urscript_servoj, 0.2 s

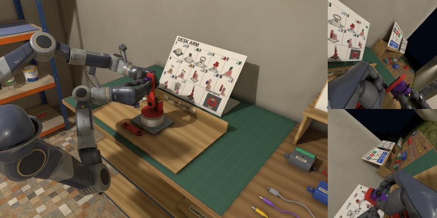R joints -8 39 -38 96 -66 -93 145, 587 -109 215, 100 -2 2, -2 -100 3, 15, tips 16 31 124, 23 62 125, 6 61 125, -10 44 56, -22 42 51. L joints 4 101 -137 38 -138 -58 -22, 632 -104 184, -47 -85 -25, -87 49 0, 0, tips 21 -44 81, 17 -47 124, 6 -44 75, -10 -40 66, -22 -39 60. Torso joints 458. Base. Camera -7 -727 657, 63 55 -55, 67 -74 3
servoj([-0.1438, 0.6731, -0.6693, 1.6731, -1.1578, -1.6201, 2.5260]) # right
rq_move(214) # right
set_thumb([0.016, 0.031, 0.124]) # right
set_index([0.023, 0.062, 0.125]) # right
set_middle([0.006, 0.061, 0.125]) # right
set_ring([-0.010, 0.044, 0.056]) # right
set_little([-0.022, 0.042, 0.051]) # right
servoj([0.0772, 1.7579, -2.3847, 0.6612, -2.4076, -1.0091, -0.3802]) # left
rq_move(255) # left
set_thumb([0.021, -0.044, 0.081]) # left
set_index([0.017, -0.047, 0.124]) # left
set_middle([0.006, -0.044, 0.075]) # left
set_ring([-0.010, -0.040, 0.066]) # left
set_little([-0.022, -0.039, 0.060]) # left
set_torso([0.458])
set_base([0.000, 0.000, 0.0000])

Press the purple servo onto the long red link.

servoj([-0.1540, 0.6905, -0.6664, 1.6302, -1.1725, -1.6273, 2.5548]) # right
rq_move(254) # right
set_thumb([0.016, 0.044, 0.120]) # right
set_index([0.022, 0.055, 0.123]) # right
set_middle([0.006, 0.055, 0.122]) # right
set_little([-0.021, 0.041, 0.051]) # right
set_index([0.017, -0.048, 0.125]) # left
set_middle([0.006, -0.044, 0.074]) # left
set_ring([-0.010, -0.040, 0.067]) # left
set_little([-0.022, -0.039, 0.059]) # left
set_base([0.000, 0.000, -0.0002])
